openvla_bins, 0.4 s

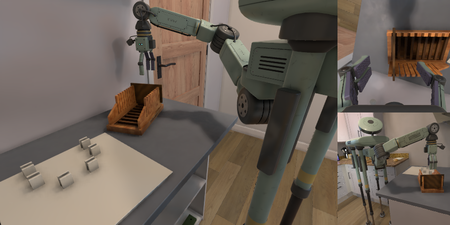R -106 -201 847, 2 90 43, -28 42 -86, 95. Base. Camera 379, -2 -90 -42

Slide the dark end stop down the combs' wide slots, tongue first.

128 128 128 128 128 128 255 128 128 128
